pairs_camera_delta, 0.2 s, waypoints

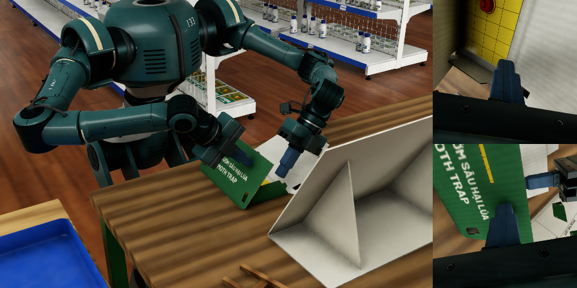R 66 37 1192, 64 47 60, 61 -79 -3, 0. L 154 66 1256, -49 86 15, 74 32 59, 0. Base. Camera 665, -2 -89 -45

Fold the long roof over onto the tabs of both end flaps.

R: position x=+0 y=+0 z=+0 | L: position x=+37 y=-27 z=+9 rotation rx=+1.9 ry=+1.6 rz=-3.2 | base forward=+0 left=+0 turn_left=+0.0
